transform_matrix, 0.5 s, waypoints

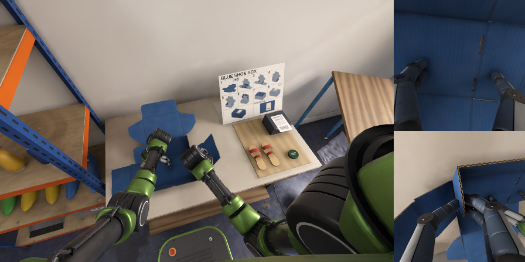R 436 -111 84, 22 21 -95, -1 98 21, 0, tips 0 -6 144, 12 8 146, -12 9 147. L 518 83 17, -15 -1 -99, 1 100 -1, 122, tips 0 71 145, 12 -67 147, -12 -69 145. Base. Head -16 56. Camera 96 -20 928, 54 -15 -83, -28 -96 0
right matrix: -0.974 -0.013 0.224 0.436 0.035 0.977 0.212 -0.111 -0.222 0.214 -0.951 0.084; gripper: 0.000; thumb: 0.000 -0.006 0.144; index: 0.012 0.008 0.146; middle: -0.012 0.009 0.147
left matrix: -0.988 0.013 -0.151 0.518 0.015 1.000 -0.013 0.083 0.151 -0.015 -0.988 0.017; gripper: 0.122; thumb: 0.000 0.071 0.145; index: 0.012 -0.067 0.147; middle: -0.012 -0.069 0.145
base: 0.000 0.000 0.000
head: -0.281 0.977

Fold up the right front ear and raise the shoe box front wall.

right matrix: -0.999 0.027 0.046 0.476 0.035 0.982 0.187 -0.109 -0.040 0.188 -0.981 0.064; thumb: 0.000 0.003 0.140; index: 0.012 -0.002 0.142; middle: -0.012 -0.002 0.142
left matrix: -0.985 0.012 -0.175 0.512 0.012 1.000 0.003 0.085 0.175 0.001 -0.985 0.003; gripper: 0.119; thumb: 0.000 0.068 0.145; middle: -0.012 -0.067 0.147
head: -0.279 0.978
